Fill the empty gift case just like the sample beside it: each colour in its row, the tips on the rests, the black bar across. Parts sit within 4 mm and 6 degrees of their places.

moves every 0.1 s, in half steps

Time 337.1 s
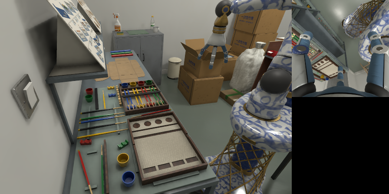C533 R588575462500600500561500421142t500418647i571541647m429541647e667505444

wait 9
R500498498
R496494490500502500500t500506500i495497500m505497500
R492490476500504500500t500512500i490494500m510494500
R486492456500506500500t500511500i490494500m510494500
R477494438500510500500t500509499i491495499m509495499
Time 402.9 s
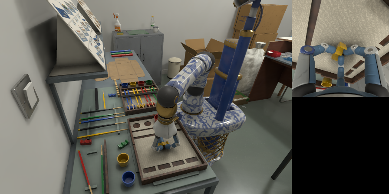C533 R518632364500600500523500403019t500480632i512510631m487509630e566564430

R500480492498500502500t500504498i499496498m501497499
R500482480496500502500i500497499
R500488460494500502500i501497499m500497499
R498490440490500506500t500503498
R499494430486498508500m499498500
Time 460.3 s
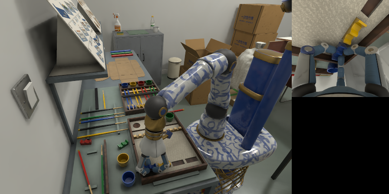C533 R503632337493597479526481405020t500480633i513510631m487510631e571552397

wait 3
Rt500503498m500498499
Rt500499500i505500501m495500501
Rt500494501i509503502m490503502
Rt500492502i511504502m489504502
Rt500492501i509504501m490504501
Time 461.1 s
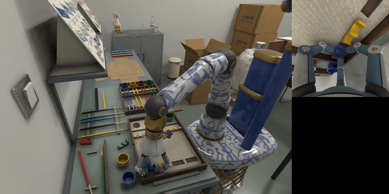C533 R503632337493597479526481405032t500475633i520512632m480512632e571552398

Rt500497499m493503501
Ri502501500m494502501
Rt500497500i498499499m500499500
Rt500499501i494497498m504497499
Rt500501500i500500501m499500501
Ri502501501
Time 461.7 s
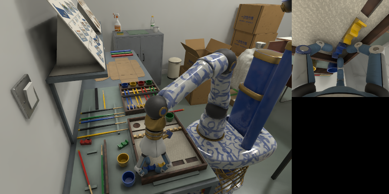C533 R503632337493597479526481405037t500470633i521513631m478513631e571552398

hold
Rm496502502
hold
Rm496502502
R500498498
R500496498m496502502
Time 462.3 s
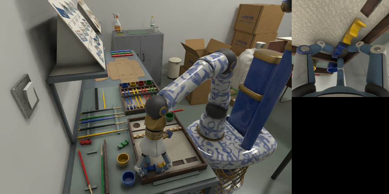C533 R503632337493597479526481405041t500472633i525514633m476514633e571552398

R500492498
R500486498
R500484500m500499500
R500486500m502499499
R498490500
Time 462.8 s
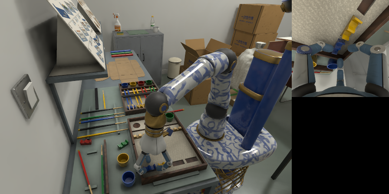C533 R503629337493597479526481405041t500472633i525514633m474515633e572551398

hold
R500500500
hold
hold
R496488508502500502500t500506500i495497500m505497500
R492476518502500504500t500510500i491495500m509495500
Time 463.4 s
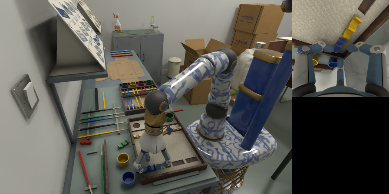C533 R502627338492598480526482405036t500475633i523513633m477513633e572551398

R484470536504498508500t500502499i497498499m503498499
R474470554508498514500t500499500i499499500m501499500
R463472574512498518500t500501500i497498500m503498500
R455476590514496522500t500503500
R449482600516496524500t500504500m504498500
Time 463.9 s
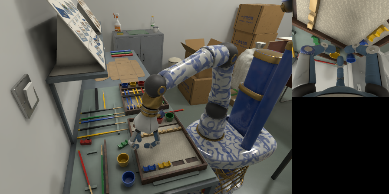C533 R492619357477597488530495405024t500479632i517510633m483510633e575548406

R445488602518498524500t500501500i498499499m502499499
R441494602520498522500t500503498i496498497m504498497
R437500601520498522500t500499500i499500500m501500500
R431508599518500520500t500501499i497498499m503498499
R427514595516502516500t500501501i501501501m499501501e480506488
